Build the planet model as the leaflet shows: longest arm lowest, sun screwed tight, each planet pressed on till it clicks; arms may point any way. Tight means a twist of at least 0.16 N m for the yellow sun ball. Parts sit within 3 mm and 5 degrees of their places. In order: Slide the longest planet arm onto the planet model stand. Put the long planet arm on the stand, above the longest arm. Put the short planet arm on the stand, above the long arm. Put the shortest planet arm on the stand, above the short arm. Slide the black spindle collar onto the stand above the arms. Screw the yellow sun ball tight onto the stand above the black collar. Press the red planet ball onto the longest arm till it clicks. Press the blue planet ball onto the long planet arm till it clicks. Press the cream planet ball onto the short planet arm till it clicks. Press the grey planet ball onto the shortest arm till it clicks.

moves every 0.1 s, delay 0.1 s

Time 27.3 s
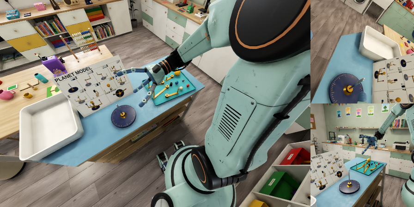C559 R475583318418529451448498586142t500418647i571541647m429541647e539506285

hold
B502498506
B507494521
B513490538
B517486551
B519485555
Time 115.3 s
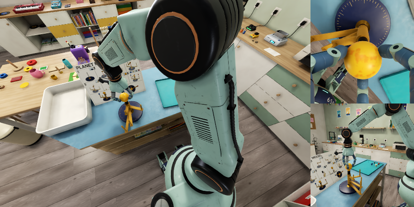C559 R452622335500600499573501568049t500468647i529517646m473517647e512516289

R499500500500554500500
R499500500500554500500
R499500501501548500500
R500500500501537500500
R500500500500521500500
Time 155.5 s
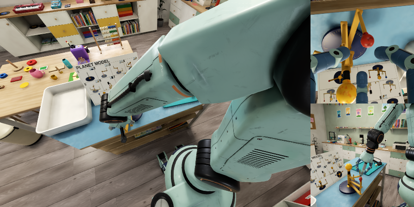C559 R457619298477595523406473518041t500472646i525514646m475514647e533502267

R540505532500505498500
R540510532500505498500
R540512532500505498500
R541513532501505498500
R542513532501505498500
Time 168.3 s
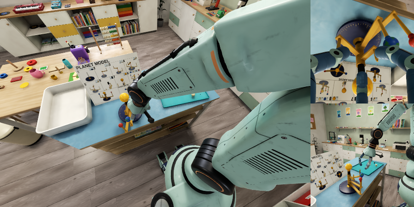C559 R476619312476595518404479484042t500471647i525515647m474514647e543500263

R545515528501509496500
R546516527501509496500
R546515527501509497500
R547515527501509497500
R547516528502509497500
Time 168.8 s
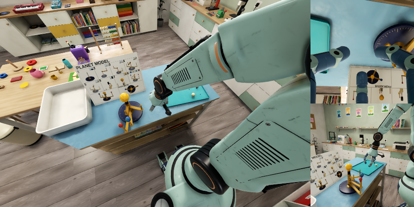C559 R501627328484596522401483500042t500471647i525515647m474514647e542501265

R546516528502508498500
R547516528501508498500
R548515528501509498500
R547516528501509499500
R547516527501508500500
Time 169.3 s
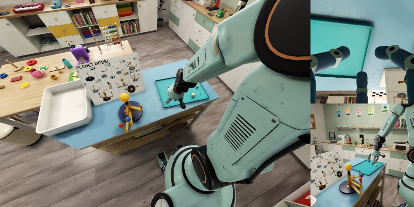C559 R526635343490596526402485515042t500471647i525515647m474514647e540503275

R548516528501508500500
R547516528500509500500
R547517528500509500500
R546516527500508500500
R546515527500508501500
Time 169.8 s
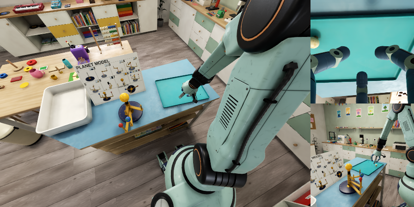C559 R551643358492596527406484530042t500471647i525515647m474514647e546509293

R544515526500508501500
R538513522501507500500
R532511518501506500500
R523507513500504500500
R515505509500503500500
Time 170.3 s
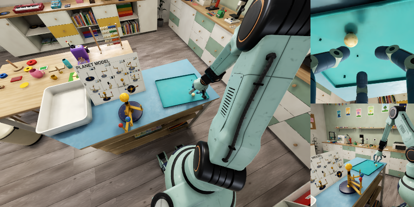C559 R572650370493596527411482542042t500471647i525515647m474514647e556518306

R507502505
hold
R500500500
hold
R500502500t500501500i498499500m502500500
R500509500i499499500m501500500
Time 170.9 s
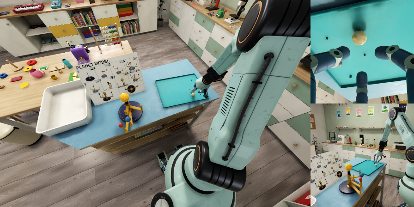C559 R575651372494596528412482544042t500471647i525515647m474514647e559520308

R501517500
R501523501
R501526501
R501522501
R501516500
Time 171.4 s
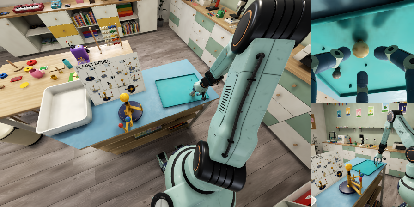C559 R575661372494596527412482544040t500472646i524514647m475514647e561525314

R500508500
hold
R500500500
hold
Rt500505500i495497500m504497500
hold
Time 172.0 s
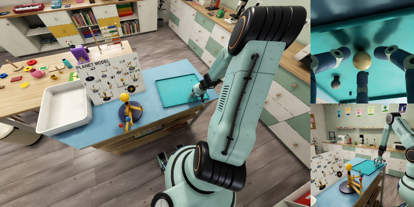C559 R575665372494596528412482544040t500472646i524514647m475514647e562528317

Rt500505500i495497500m504497500
Rt500505500i495497500m505498500
Rt500505500i495497500m505498500
Rt500505500i495497500m505498500
Rt500499500i500500499m505497500
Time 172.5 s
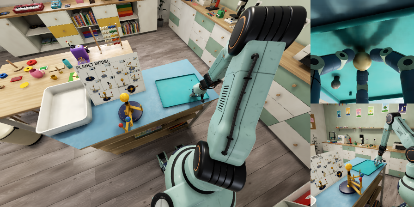C559 R575665372494596528412482544025t500480647i518510647m482511647e562528317

Rt500507497i491494495m508495496
Rt500519490i476486485m522487486
Rt500524487i471483480m526485481
R500499500
R500493500
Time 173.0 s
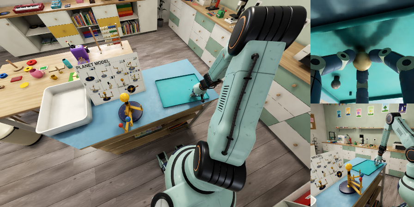C559 R575665372494596528412482544021t500481646i516510646m485509646e562528317

R498487499500499500500m525486483
R490485495500497500500
R480486491500495500500
R469486487499494500500
R461485484499492500500
